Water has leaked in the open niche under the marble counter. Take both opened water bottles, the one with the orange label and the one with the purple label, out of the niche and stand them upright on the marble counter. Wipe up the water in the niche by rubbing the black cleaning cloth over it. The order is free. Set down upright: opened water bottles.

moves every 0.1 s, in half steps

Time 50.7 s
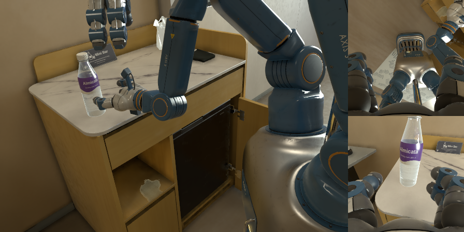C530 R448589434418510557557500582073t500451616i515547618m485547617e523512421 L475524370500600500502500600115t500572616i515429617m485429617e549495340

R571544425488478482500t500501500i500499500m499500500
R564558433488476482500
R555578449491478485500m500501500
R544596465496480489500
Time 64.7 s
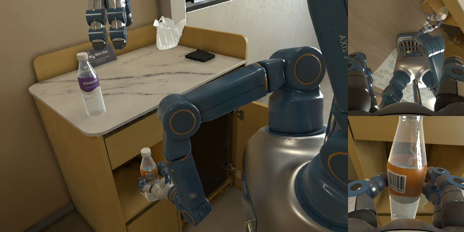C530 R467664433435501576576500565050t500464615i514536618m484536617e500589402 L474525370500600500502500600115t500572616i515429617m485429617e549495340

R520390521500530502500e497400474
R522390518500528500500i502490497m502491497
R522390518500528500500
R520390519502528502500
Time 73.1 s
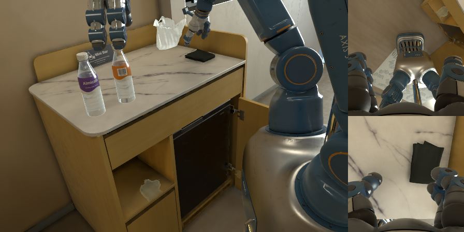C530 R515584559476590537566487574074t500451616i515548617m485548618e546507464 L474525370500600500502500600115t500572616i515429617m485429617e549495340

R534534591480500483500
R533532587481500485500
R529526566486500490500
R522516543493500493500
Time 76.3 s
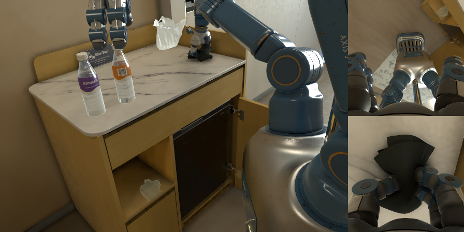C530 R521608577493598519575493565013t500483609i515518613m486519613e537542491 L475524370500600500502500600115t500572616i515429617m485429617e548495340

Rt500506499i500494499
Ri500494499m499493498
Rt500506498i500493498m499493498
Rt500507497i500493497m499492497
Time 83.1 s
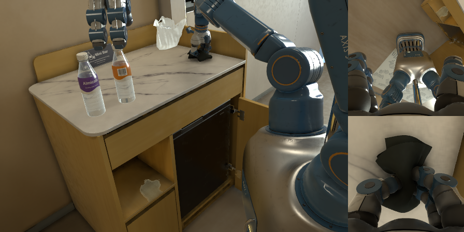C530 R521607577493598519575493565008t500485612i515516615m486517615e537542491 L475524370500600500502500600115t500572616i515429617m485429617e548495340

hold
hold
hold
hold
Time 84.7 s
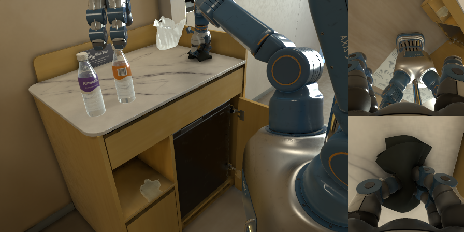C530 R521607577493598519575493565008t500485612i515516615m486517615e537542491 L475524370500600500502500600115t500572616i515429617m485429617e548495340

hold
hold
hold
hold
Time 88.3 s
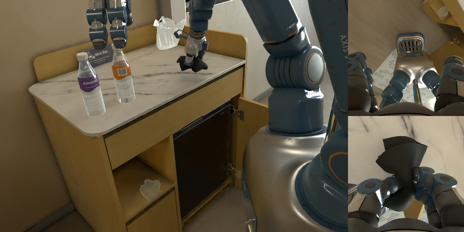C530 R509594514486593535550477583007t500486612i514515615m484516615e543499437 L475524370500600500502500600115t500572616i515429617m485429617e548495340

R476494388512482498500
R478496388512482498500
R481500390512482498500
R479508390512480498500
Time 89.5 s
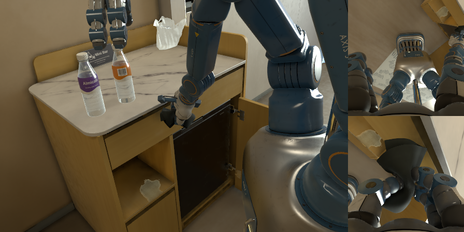C530 R493621460468577555505444583006t500487612i514515615m482515615e533508401 L475524370500600500502500600115t500572616i515429617m485429617e549495340

R479608474516472499500i501489494m503490494
R477608474516474499500
R477608476516476499500
R479608476514476499500
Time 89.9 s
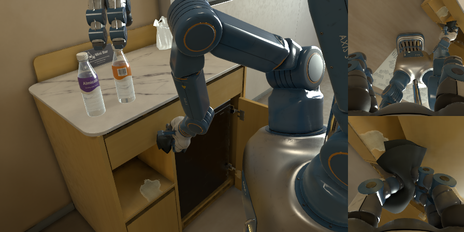C530 R487647453457570558488433573005t500487612i514515615m481515615e513532396 L474524370500600500502500600115t500572616i515429617m485429617e549495340

R479608476514478499500e456644450
R479608478514478499500e472642450
R479606478512480500500m504490495
R479606478510480500500
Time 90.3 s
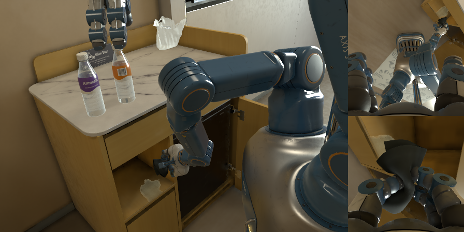C530 R482668449450565557478427564005t500487612i514515615m481515615e507561386 L475524370500600500502500600115t500572616i515429617m485429617e549495340

R478606480512480500500
R476604480512480500500t500510493m504490494
R475602485510482498500
R463590507505486495500
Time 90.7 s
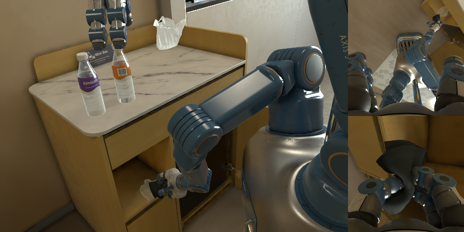C530 R475693445442561554468422553005t500487612i514515615m481514615e509587381 L475524370500600500502500600115t500572616i515429617m485429617e549495340

R451574530498488492500e475562572
R442554550492494489500e457530604
R442538560490498490500e461518603
R455532550492498491500
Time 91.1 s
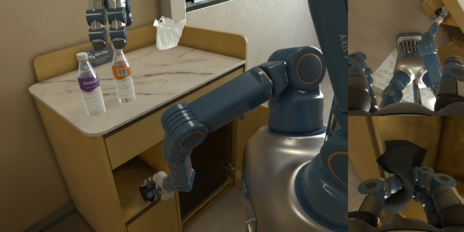C530 R463705456445567549461427556005t500487612i514515615m480514615e503595398 L475525370500600500502500600115t500572616i515429617m485429617e549495340

R474534532495498493500
R489532514
R499526504
R504514501
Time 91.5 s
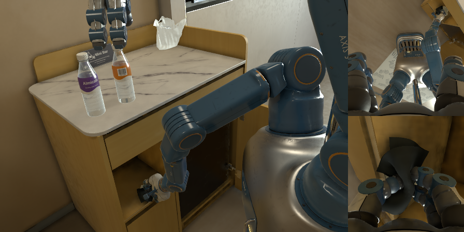C530 R459711459446569547459429557005t500487612i514515615m481514615e502600405 L475524370500600500502500600115t500572616i515429617m485429617e549496340

hold
hold
hold
hold
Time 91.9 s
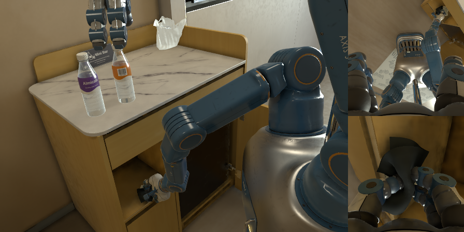C530 R459711459446569547459429557004t500487612i514515615m481514615e502600405 L475524370500600500502500600115t500572616i515429617m485429617e548496340

hold
hold
hold
hold
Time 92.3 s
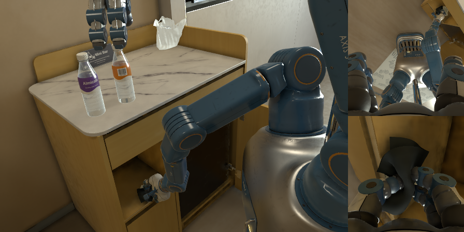C530 R459711459446569547459429557004t500487612i514515615m481514615e502600405 L475524370500600500502500600115t500572616i515429617m485429617e548496340

hold
hold
hold
hold
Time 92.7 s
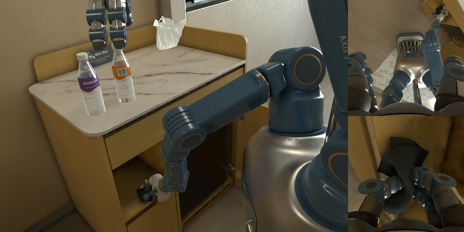C530 R459711459446569547459429557004t500487612i514515615m481514615e502600405 L475524370500600500502500600115t500572616i515429617m485429617e548496340

hold
hold
hold
hold
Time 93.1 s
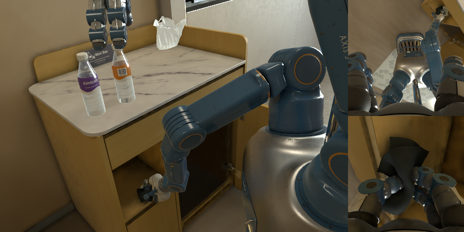C530 R459711459446569547459429557004t500487612i514515615m481514615e502600405 L475524370500600500502500600115t500572616i515429617m485429617e548496340

hold
hold
hold
hold
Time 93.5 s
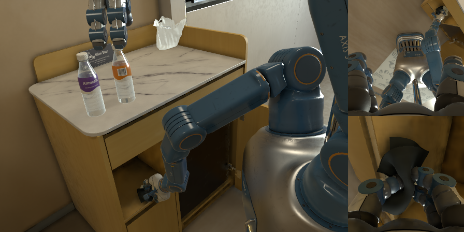C530 R459711459446569547459429557004t500487612i514515615m481514615e502600405 L475524370500600500502500600115t500572616i515429617m485429617e548496340

hold
hold
hold
hold
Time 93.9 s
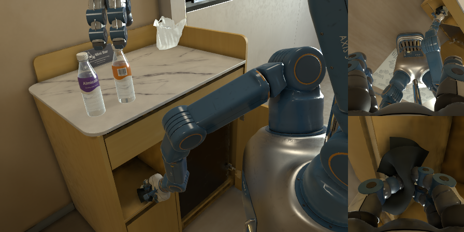C530 R460711459446569547459429557004t500487612i514515615m481514615e502600405 L475524370500600500502500600115t500572616i515429617m485429617e548496340

hold
hold
hold
hold
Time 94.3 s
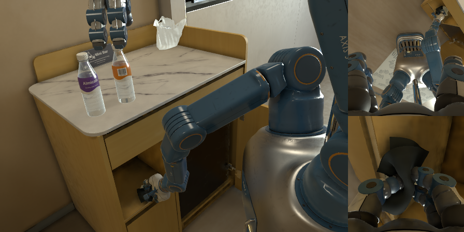C530 R460711459446569547459429557004t500487612i514515615m481514615e502600405 L475524370500600500502500600115t500572616i515429617m485429617e548496340

hold
hold
hold
hold
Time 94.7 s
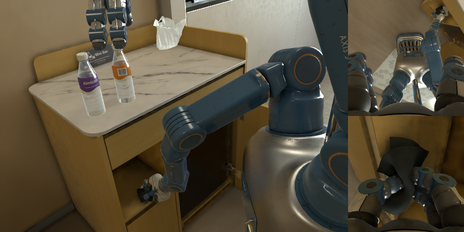C530 R460711459446569547459429557004t500487612i514515615m481514615e502600405 L475524370500600500502500600115t500572616i515429617m485429617e548496340

hold
R496502513502502500500
R487502527502502502500
R476500543503502504500
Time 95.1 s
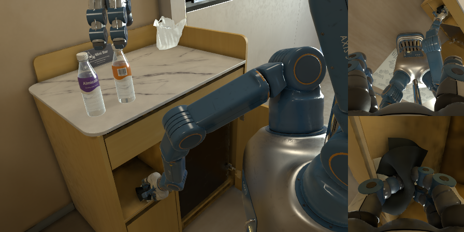C530 R457711462446569548459428557004t500487612i514515615m481514615e502601406 L475524370500600500502500600115t500572616i515429617m485429617e548496340

R466500557505504505500
R464500566507504507500
R466500568509504506500
R469500571509506506500
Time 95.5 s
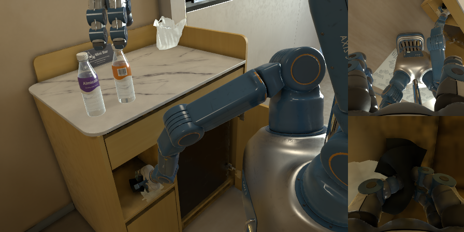C530 R449710473445566551463426556005t500487612i514515615m481514615e502604414 L475524370500600500502500600115t500572616i515429617m485429617e548496340

R474498564507504507500
R489498549507504507500
R508500529507504505500
R533502504504504501500
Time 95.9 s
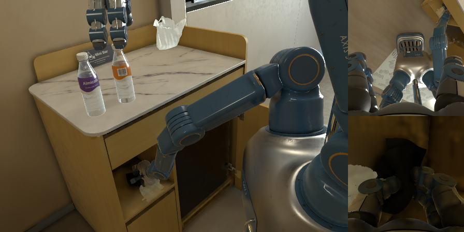C530 R445710481445564554466424555004t500487612i514515615m481514615e503608419 L475524370500600500502500600115t500572616i515429617m485429617e548496340

R556504483502504498500
R567506467497502496500i501489494e502500479
R568508460497502496500e504500477
R563508457497502494500t500510493
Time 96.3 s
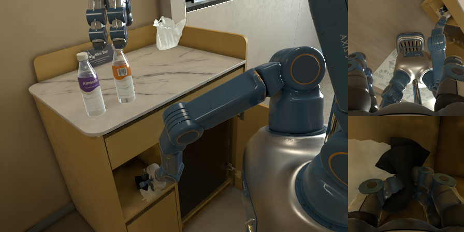C530 R455710475447566553466426558004t500487612i514515615m481514615e501603415 L475524370500600500502500600115t500572616i515429617m485429617e549495340

R555510457497502494500
R536508475
R514506497m504489494
R490504522504500501500t500510493
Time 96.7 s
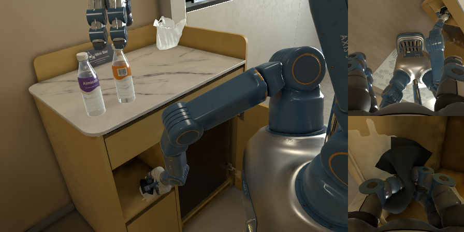C530 R461710469449569552464428560004t500488612i514515616m481515615e501601411 L475524370500600500502500600115t500572616i515429617m485429617e549495340

R468502543507500505500
R453500550509500506500
R448500547509498506500
R447498543509496506500
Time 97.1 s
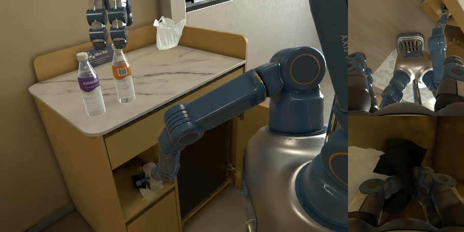C530 R450710478446565554465425556004t500487613i514515616m481514615e502605416 L475524370500600500502500600115t500572616i515429617m485429617e549495340

R454498535507496507500i501488493
R475498517
R499500496505498503500
R521502471502496500500
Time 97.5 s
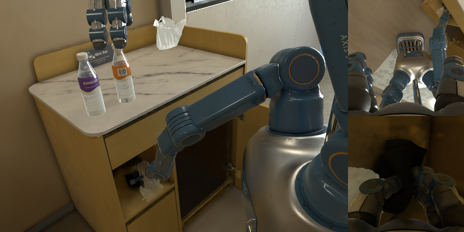C530 R444710479444564553465424554004t500488613i514515616m481514615e503608419 L475524370500600500502500600115t500572616i515429617m485429617e549495340

R540504452500498498500t500511492
R548506442497498496500
R545508440497496494500
R542508443497496496500e507504472
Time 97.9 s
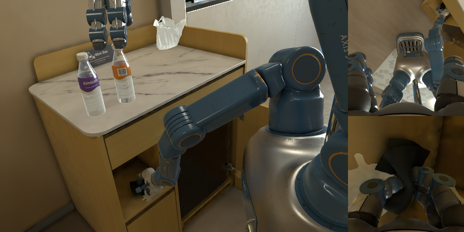C530 R452710466444567549460427556004t500488613i514515616m481515615e502603411 L475524370500600500502500600115t500572616i515429617m485429617e549495340

R537508448497496496500
R518506468500496498500m504488493
R496506489502496500500
R470502512505496503500
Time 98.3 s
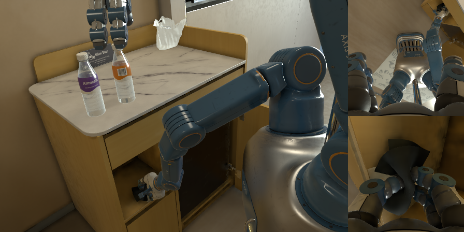C530 R453710461444569546457428555004t500488613i514515616m480514615e502601407 L475524370500600500502500600115t500572616i515429617m485429617e549495340

R447500531505496507500
R446498545507496507500
R451498550507498507500
R459496549508500509500
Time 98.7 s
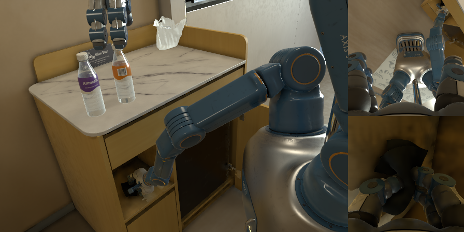C530 R440710469440565547459425552004t500488613i514515616m480514615e503605414 L475524370500600500502500600115t500572616i515429617m485429617e549495340

R473496538
R498498511
R523500483502500500500
R541502461500500498500
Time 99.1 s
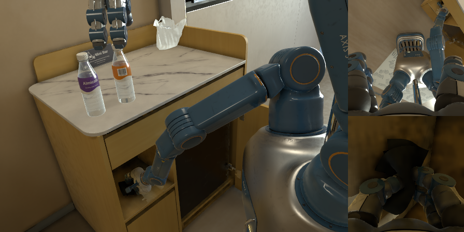C530 R440710468440565547459425551004t500488613i514515616m480514615e503607415 L475524370500600500502500600115t500572616i515429617m485429617e549495340

R552504451497500496500
R553506447497500496500
R553506447499502496500
R554508451499502496500
